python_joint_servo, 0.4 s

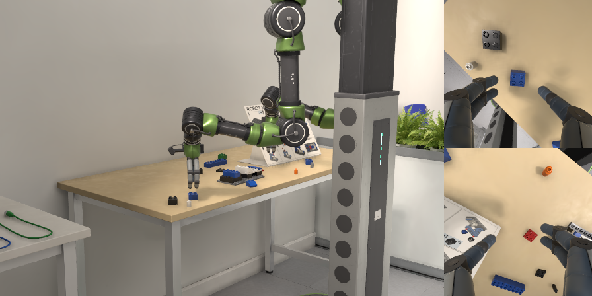R joints -21 -8 118 -39 -96 -113, 421 -161 883, 0 0 -100, -58 82 0, 74, tips 0 -46 145, 12 45 146, -12 45 146. L joints 52 -11 114 41 -102 97, 326 416 845, 0 -1 -100, 76 -65 0, 66, tips 0 42 146, 12 -41 147, -12 -41 147. Torso joints 661. Base. Camera -1076 1775 1310, 67 -72 -17, -73 -68 0
right.servo_j([-0.370, -0.136, 2.052, -0.674, -1.682, -1.977])
right.gripper.move(0.074)
right.move_thumb(0.000, -0.046, 0.145)
right.move_index(0.012, 0.045, 0.146)
right.move_middle(-0.012, 0.045, 0.146)
left.servo_j([0.900, -0.189, 1.989, 0.716, -1.772, 1.696])
left.gripper.move(0.066)
left.move_thumb(0.000, 0.042, 0.146)
left.move_index(0.012, -0.041, 0.147)
left.move_middle(-0.012, -0.041, 0.147)
torso.move(0.661)
base.move(0.000, 0.000, 0.000)

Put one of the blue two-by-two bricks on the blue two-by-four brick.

right.servo_j([-0.370, -0.136, 2.051, -0.677, -1.682, -1.975])
left.servo_j([0.903, -0.204, 1.943, 0.708, -1.709, 1.661])
left.gripper.move(0.056)
left.move_thumb(0.000, 0.037, 0.146)
left.move_index(0.012, -0.036, 0.147)
left.move_middle(-0.012, -0.036, 0.147)
